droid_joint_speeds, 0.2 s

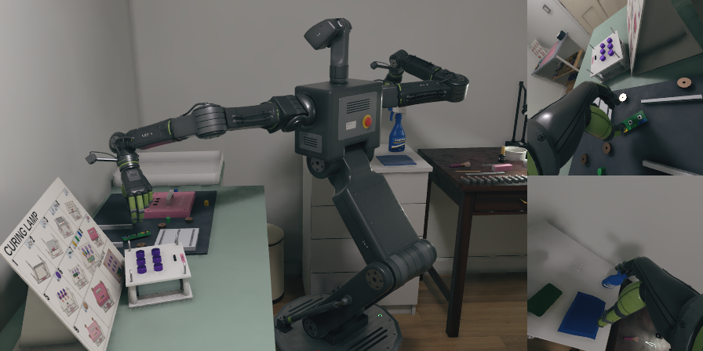R joints 85 130 -64 125 82 -76 39, 219 -564 259, 2 -1 -100, 74 -67 2, 96, tips 15 -12 123, 21 106 124, 4 106 125, -13 107 122, -28 104 102. L joints 41 97 -62 67 80 -102 140, 164 731 86, 0 0 -100, 98 -19 0, 37, tips 15 -21 124, 24 -73 125, 7 -73 125, -10 -40 66, -21 -39 59. Torso joints 379. Base. Camera -1147 1341 661, 72 -62 -31, -65 -76 -2

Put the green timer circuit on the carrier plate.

[0.00, 0.00, 0.00, 0.00, 0.00, 0.00, 0.00, 0.00, 0.000, 0.000, 0.000, 0.000, 0.000, 0.000, 0.000, 0.000, 0.000, 0.000, 0.000, 0.000, 0.000, 0.000, 0.000, -0.08, -0.09, -0.14, -0.07, 0.08, 0.20, 0.07, 0.61, 0.000, 0.000, 0.000, 0.000, 0.000, 0.000, 0.000, 0.000, 0.000, 0.000, 0.000, 0.000, 0.000, 0.000, 0.000, 0.000, 0.000, 0.000, 0.00]
